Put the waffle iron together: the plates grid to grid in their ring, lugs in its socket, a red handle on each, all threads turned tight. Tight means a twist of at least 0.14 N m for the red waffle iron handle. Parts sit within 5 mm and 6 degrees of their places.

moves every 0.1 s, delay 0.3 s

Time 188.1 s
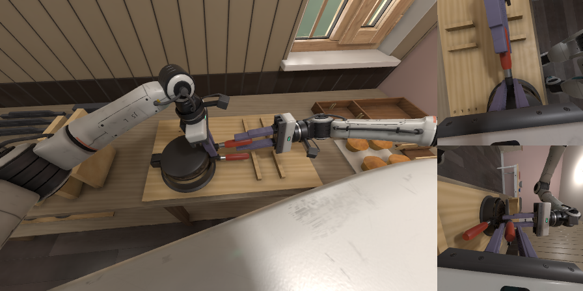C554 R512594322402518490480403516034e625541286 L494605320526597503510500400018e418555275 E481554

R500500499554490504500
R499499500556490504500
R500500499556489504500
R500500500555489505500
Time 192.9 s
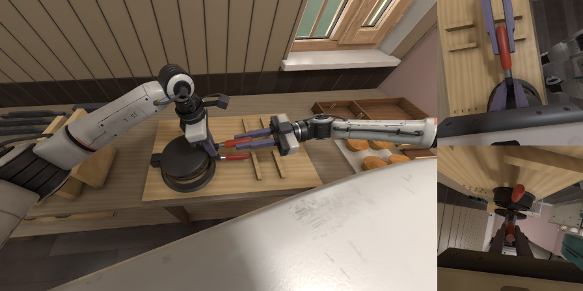C554 R512594322402519490511506401024e625542285 L494605320526597503510500400018e418555275 E481554

R499499500442511496500
R499500500443511496500
R499500500443511496500
R499500500447510496510
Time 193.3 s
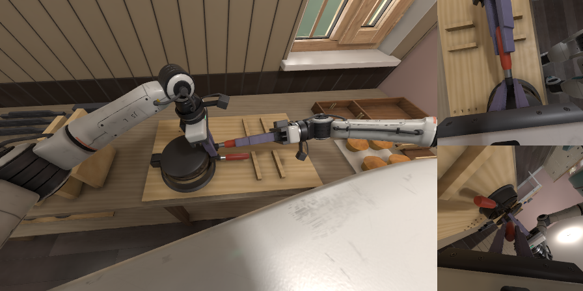C554 R512594322402519490491420441024e625542286 L494605321526597503510500400018e418555275 E481554

R499499500467506498500
R499500500488502499500
hold
hold
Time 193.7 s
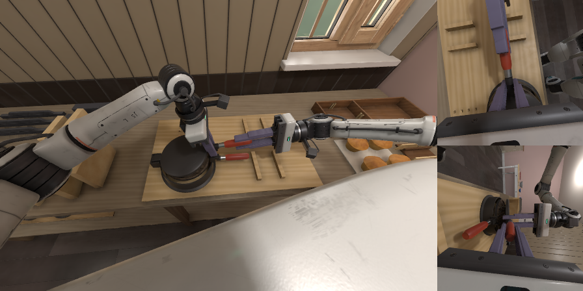C554 R512594322402518490480403513024e625541286 L494605321525597503510500400018e418555275 E481554

hold
hold
hold
R500499499525496502500
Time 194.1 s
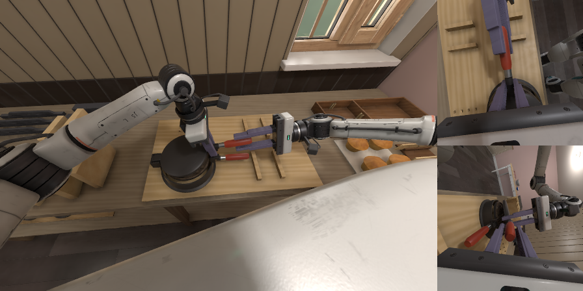C554 R512594322402518489479408533034e624541287 L494605320525597503510500400018e418555275 E481554

R500499499549491504500e500499500
R500500500557489505500
R500500500557489505500
R500500500557490505500
R500500500558490505500
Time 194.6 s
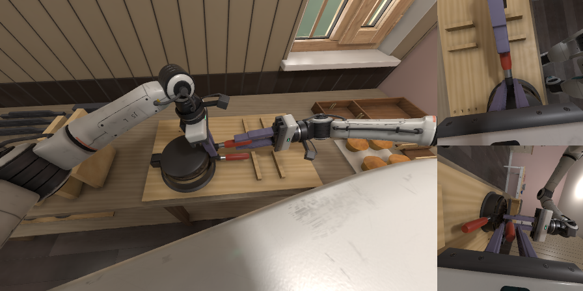C554 R512594322402518490483402485034e625541286 L494605320526597503510500400018e418555275 E481554

R500500499558489504500
R500500499558489504500
R499500500557489505500
R499500500557489505500
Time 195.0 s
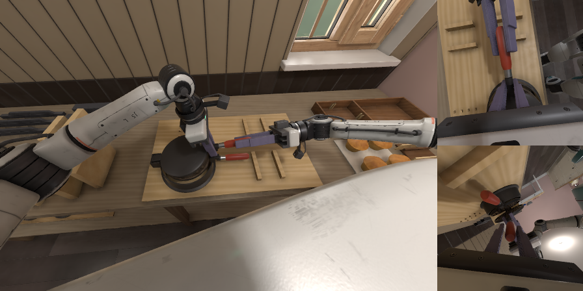C554 R512594322402518490497440420034e625542286 L494605320525597503510500400018e418555275 E481554

R500499500558490505500
R500499500558490505500
R500500500557490505500e500500500
R500500500557489505500
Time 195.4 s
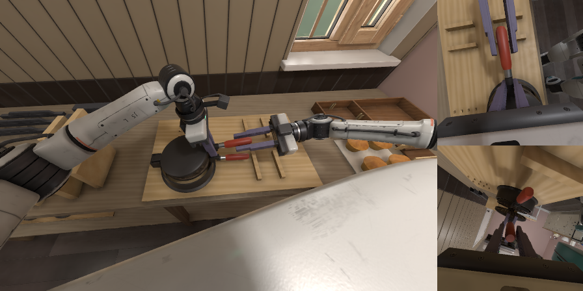C554 R512594322402518489516534407034e625543285 L494605320525597503510500400018e418555275 E481554

R500499500558489504500
R499500499557490504500
R499500499557490505500
R500500500558489505500
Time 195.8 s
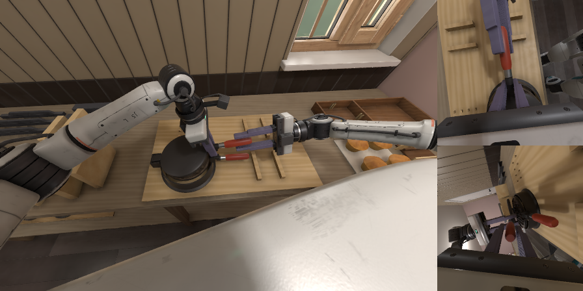C554 R512594322402518490521589460034e625544285 L494605320525597503510500400018e418555275 E481554

R500500500558489505500
R500500500557489505500
R500500499557489505500
R500500500557489505500e500500500
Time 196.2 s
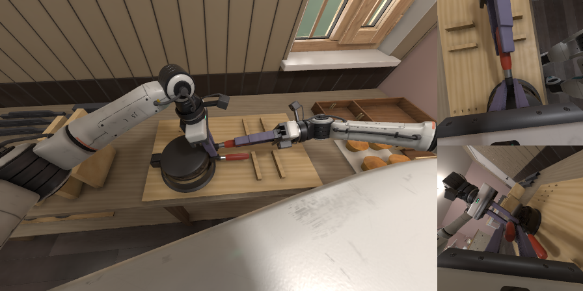C554 R512594322402518490510582556034e625545284 L494605320525597503510500400018e418555275 E481554

R499499500558489505500
R499499500558490505500
R500500499557490504500
R500500499553490504486
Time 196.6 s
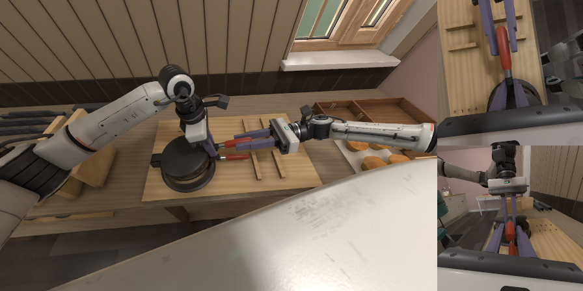C554 R512594322402518490491510599034e625546283 L494605320526597503510500400018e418555275 E481554

R500500500533493503500
R500500500507499501500
R499499500476505498500
R499500499453508496500
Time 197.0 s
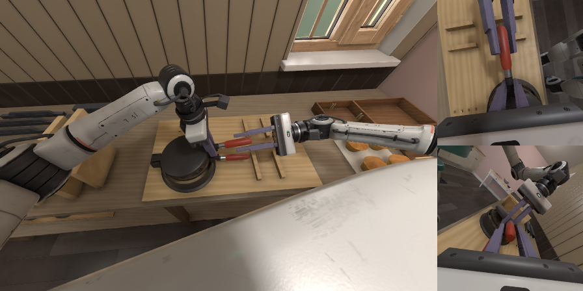C554 R512594322402518490480435574034e626547282 L494605321525597503510500400018e418555275 E481554

R500500500445510495500
R500500500443511495500
R500499500442511495493
R500500500443511495500
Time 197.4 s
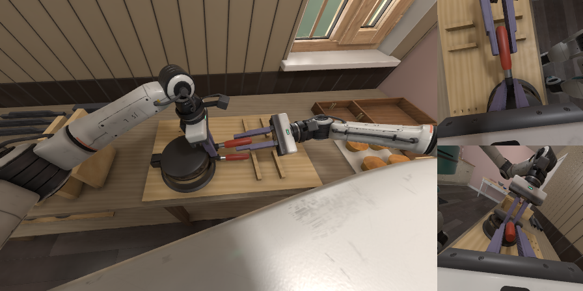C554 R512594322402518490485474595024e626547283 L494605320525597503510500400018e418555275 E481554

R500500500443511495500
R500500500443511495500
R500500500443510495500
R500500500442510495500e499495504
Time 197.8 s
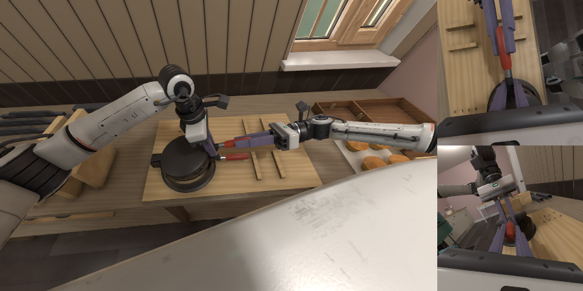C554 R512594322402518490502558582024e625546283 L494605320526597503510500400018e418555275 E481554

R500500499442511495500
R500499499443510495500
R500499500443510496500
R500500500442510496500
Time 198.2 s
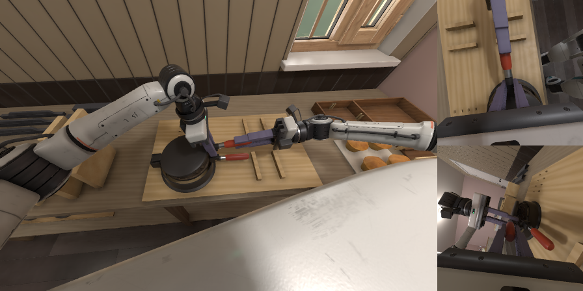C554 R512594322402518490518598506024e625545284 L494605321525597503510500400018e418555275 E481554

R500499499442510496500
R500499499443510496500
R500499499443510496500
R500500500442510496500
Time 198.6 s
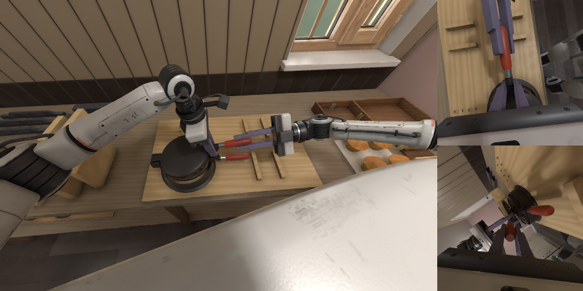C554 R512594322402518490520565427024e625544285 L494605321525597503510500400018e418555275 E481554

R500499500442511496500
R500499500443511496500
R500499500443510496500
R500500500442511496500
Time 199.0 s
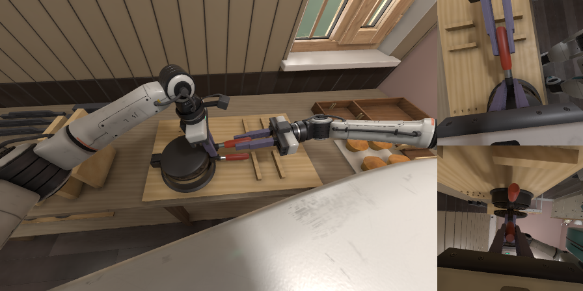C554 R512594322402518490507483402024e625543285 L494605321525597503510500400018e418555275 E481554

R500500499442511496500
R500499500443511496500
R500499500443511496500e499494504
R500499500446510496510
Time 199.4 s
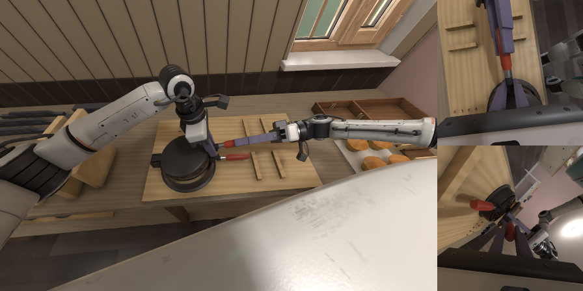C554 R511594322402519490489414451024e625542286 L494605320525597503510500400018e418555275 E481554

R500499500467506498500
R500500500489502500500
hold
R500500499500500500500
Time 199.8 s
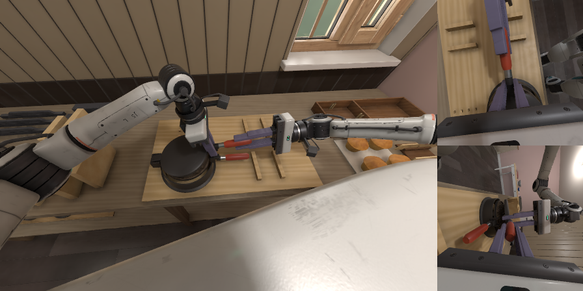C554 R511594322402519490479407529024e624540287 L494605321526597503510500400018e418555275 E481554

hold
hold
hold
R499500500524496502500
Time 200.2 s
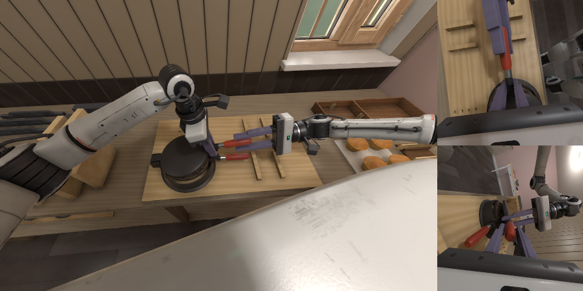C554 R511594322402518490479408533034e624540287 L494605320525597503510500400018e418555275 E481554

R499500500549491504500
R500499500557489505500
R500499500557489505500
R500500499557490504500
R500500499557490504500
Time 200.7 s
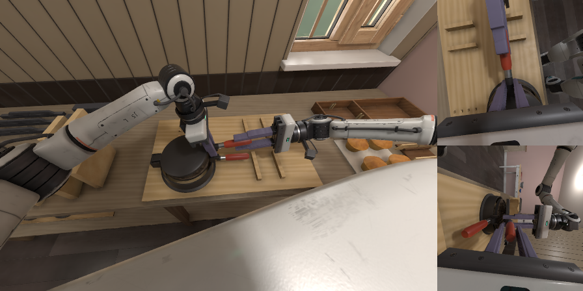C554 R511594322402518490482402497034e624541287 L494605320525597503510500400018e418555275 E481554

R500500500557489505500
R499500500557489505500
R499500500557490505500
R500500500557490504500
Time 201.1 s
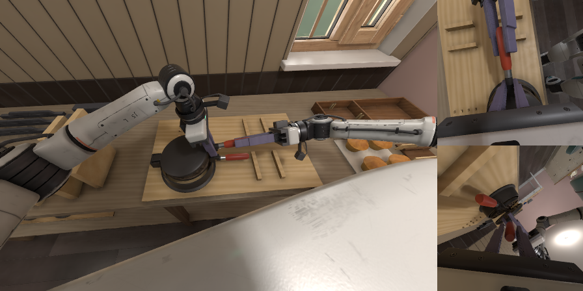C554 R511594322402518490497439421034e625542286 L494605320525597503510500400018e418555275 E481554

R500500500557490504500
R500500499557489505500
R500499499557489505500
R500499500558490505500
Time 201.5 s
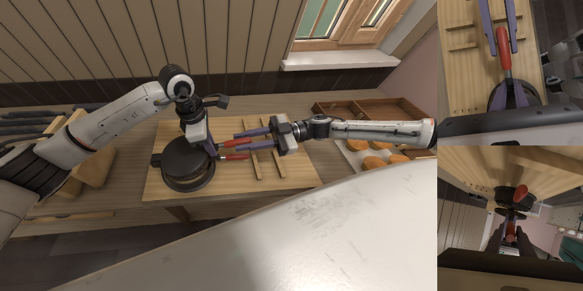C554 R511594322402518490514521403034e625543285 L494605320525597503510500400018e418555275 E481554

R500500500558490505500
R499500500557489504500
R499500500557489504500e500500500
R500500500557489505500
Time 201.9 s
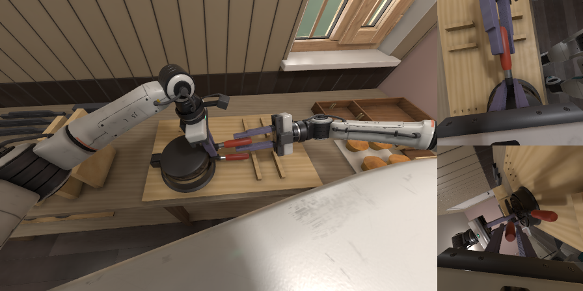C554 R511594322402518490521588458034e625544284 L494605320525597503510500400018e418555275 E481554

R500500500557489505500
R500500499557489505500
R500499499557490505500
R499500500557490505500
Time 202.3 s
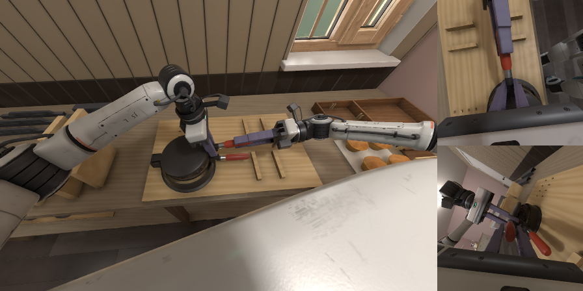C554 R511594322402518490512589544034e625545284 L494605320526597503510500400018e418555275 E481554

R499500500557489505500
R500500500557489505500e500501500
R500500500557489505500
R500499500553490504486
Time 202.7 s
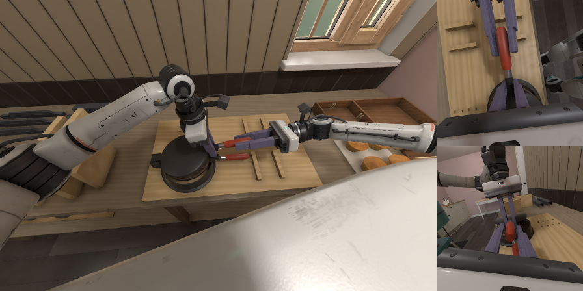C554 R511594322402518490495524597034e625546283 L494605321525597503510500400018e418555275 E481554

R500500499532494502500
R500500499506499500500
R499500499477504498500
R499500500454509496500
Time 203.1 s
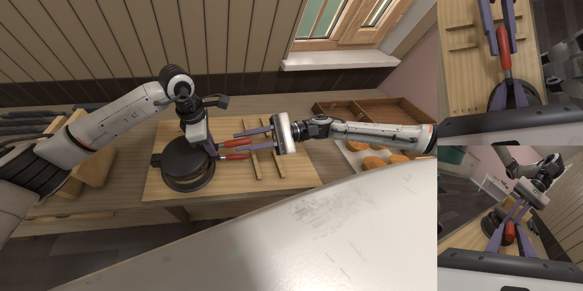C554 R511594322402518490481443580034e625547283 L494605320525597503510500400018e418555275 E481554

R499500500444511496493
R499500500443511496500
R499499500443511495500
R499499500442511495500
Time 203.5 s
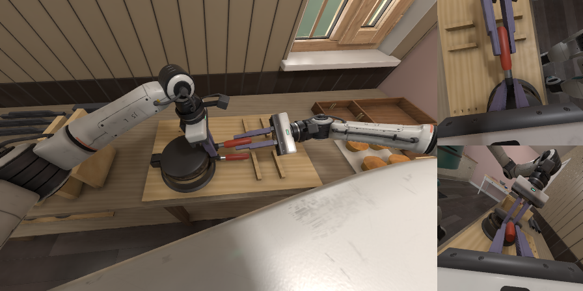C554 R511594322402518490484467593024e625547283 L494605320525597503510500400018e418555275 E481554

R499500500442511495500
R499500500443511495500
R499500499443510495500
R499500499443510495500
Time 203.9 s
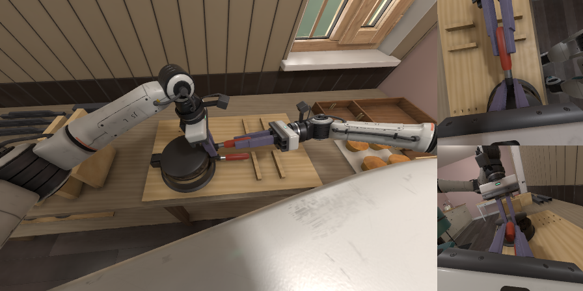C554 R511594322402518490501552586024e625546284 L494605321526597503510500400018e418555275 E481554

R499500499442511495500
R499500499442511495500e499494504
R499500500443510496500
R499499500443510496500
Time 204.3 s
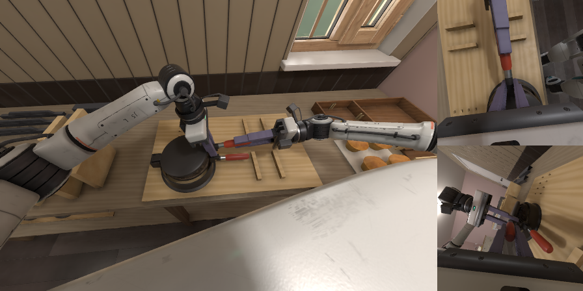C554 R511594322402518490517598514024e625545284 L494605321525597503510500400018e418555275 E481554

R499499499443510496500
R499499499443510496500
R499499499442511496500
R499499500442511496500
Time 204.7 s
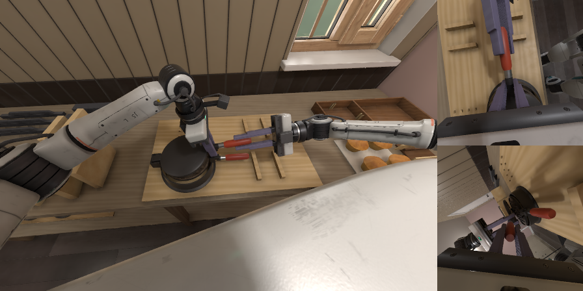C554 R511594322402518490520570432024e625543285 L494605320525597503510500400018e418555274 E481554

R499499500442510496500
R499500500443510496500
R499500499443511496500
R499500499442511496500
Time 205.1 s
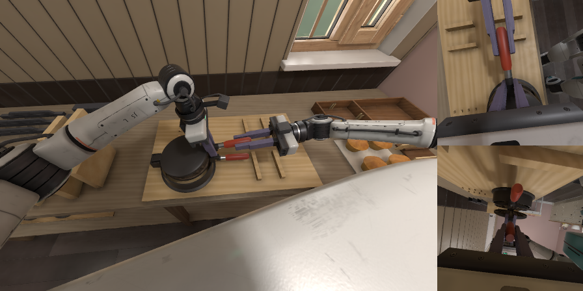C554 R511594322402519490508490401024e625542286 L494605320526597503510500400018e418555275 E481554

R499499500442511496500
R499499500443511496500
R499499500443511496500
R499500500447510496510
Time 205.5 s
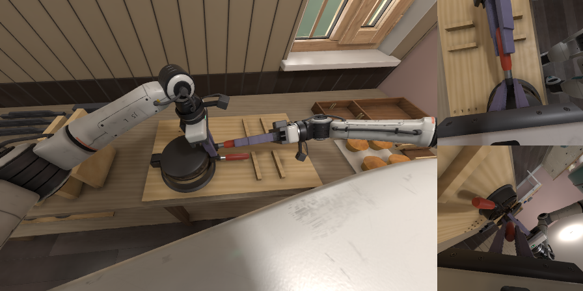C554 R511594322402519490490418444024e625542286 L494605320525597503510500400018e418555275 E481554

R499500500467506498500
R499500500488502500500
hold
R499499500500500500500
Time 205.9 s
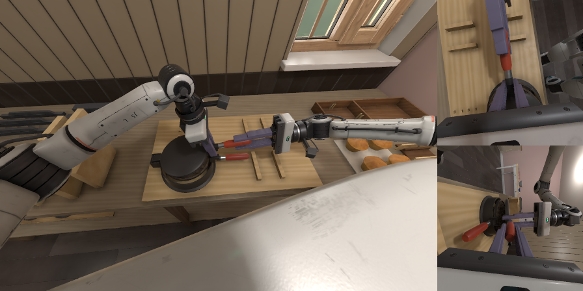C554 R511594322402519490480404517024e624541287 L494605320526597503510500400018e418555275 E481554

hold
hold
hold
hold
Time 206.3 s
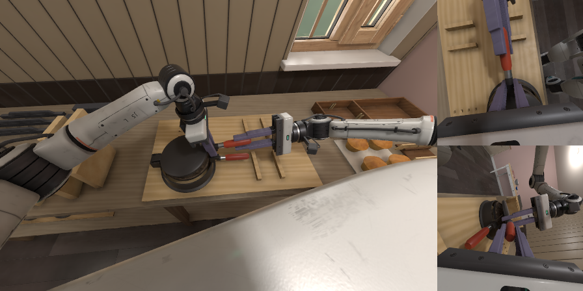C554 R511594322402518490479409537025e624541287 L494605321525597503510500400018e418555275 E481554

hold
R500500499523496502500
R500500499546492504500e500499500
R500500500553490504500
R500500500554490504500
R500501499554490504500
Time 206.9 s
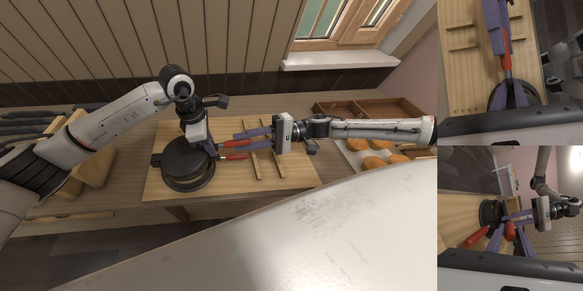C554 R511594322402518490479408532034e624542287 L494605320525597503510500400018e418555275 E481554

R500500500553490504500
R500499500553490504500
R500499500554490505500
R500500500554490505500
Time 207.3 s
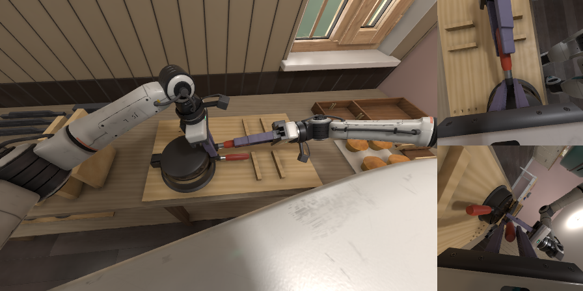C554 R511595322402518490490418444034e624542286 L494605320525597503510500400018e418555275 E481554

R499500500554490504500
R499500500554490504500
R500500499553490504500
R500500500553490505500
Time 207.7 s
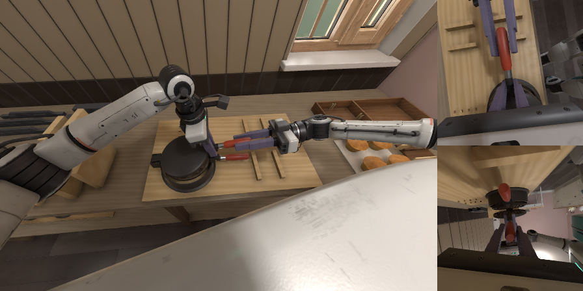C554 R511594322402518490508485401034e625543286 L494605320525597503510500400018e418555275 E481554

R500499500554490505500e500498501
R500500500554490504500
R500499500554491504500
R500500499553490505500
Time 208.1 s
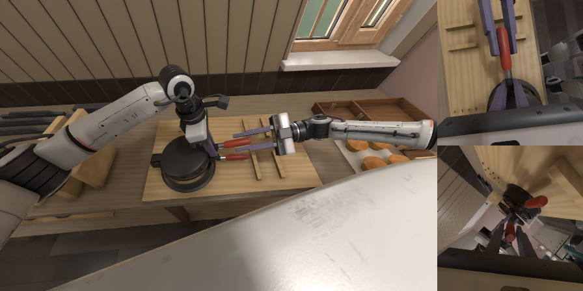C554 R511595322402518490520562424034e625544285 L494605320525597503510500400018e418555275 E481554

R499500500553490505500
R499500500554490505500
R500500499554490504500
R500499500553490504500
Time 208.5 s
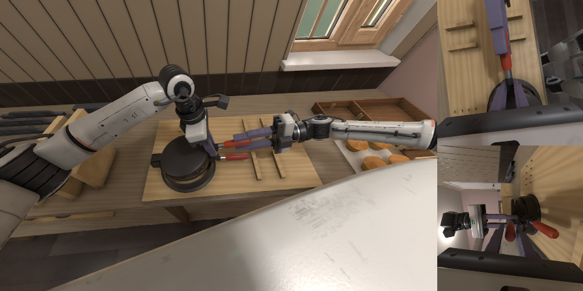C554 R511594322402518490519598496034e625544285 L494605321525597503510500400018e418555275 E481554

R500499500553490504500
R500500500554490505500
R499500500554490505500
R499500499553490504500
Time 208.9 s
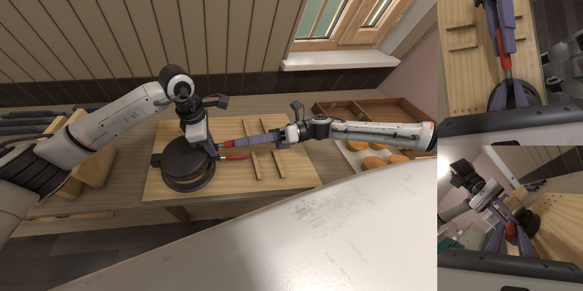C554 R511594322402518490506570571034e625545284 L494605320525597503510500400018e418555275 E481554

R500500499553490504500
R500500500554490505500
R500500500550490504484
R500500499530494502500e499499502
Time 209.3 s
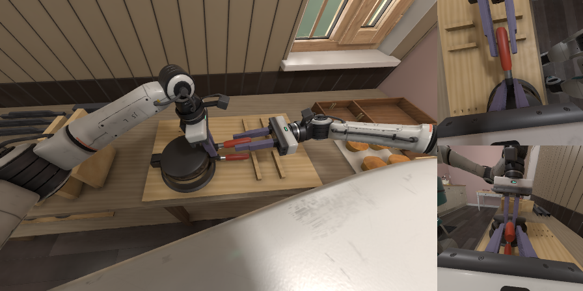C554 R511594322402518490489495599034e625547283 L494605320525597503510500400018e418555275 E481554

R500500500507499501500
R499499500487503499500
R499500500473505497500
R499499500467506497500
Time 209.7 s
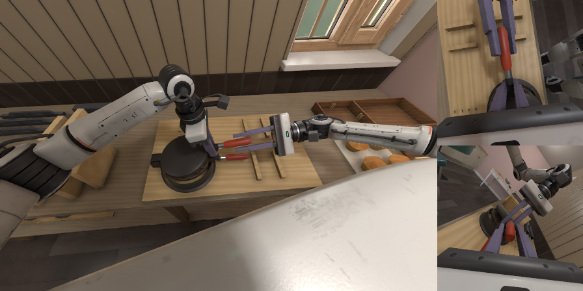C554 R511594322402518490480434573034e625548283 L494605320525597503510500400018e418555275 E481554

R500500499466506497500
R500500499467506497500
R499500499467506497490
R499500500466506497500
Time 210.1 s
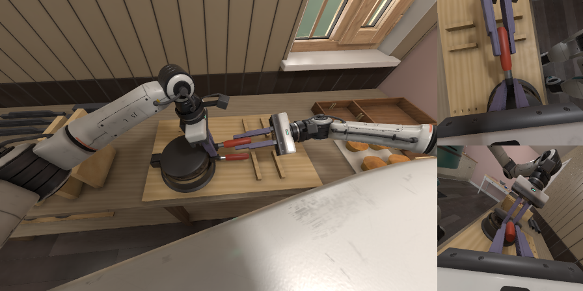C554 R511594322402518490484463591024e625547283 L494605321526597503510500400018e418555275 E481554

R499500500466506497500
R500500499466506497500
R500500499466506497500
R500499500466506497500
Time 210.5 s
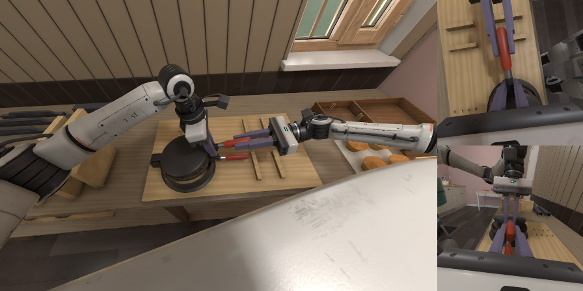C554 R511594322402518490492513599024e625546283 L494605321526597503510500400018e418555275 E481554

R500499500465506497500
R500500500465506497500
R500500499465506497500
R500500499465506498500
